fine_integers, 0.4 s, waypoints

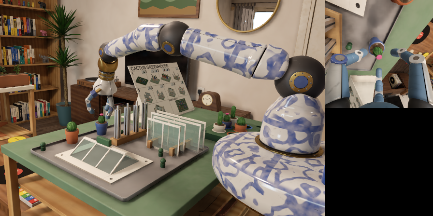R 763 -10 102, 24 -9 -97, 96 -15 25, 61, tips 0 -38 146, 33 20 146, -33 20 146. Base. Camera -59 727 410, 56 -79 -25, -80 -59 6
76306,-1013,10174,22112,18875,1893,6125,0,-3850,14616,3338,1982,14607,-3319,1961,14617,0,0,0

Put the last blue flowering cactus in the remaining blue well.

76495,-1072,5360,22095,18879,1931,6123,0,-3854,14613,3302,1916,14601,-3335,1977,14617,14,9,0
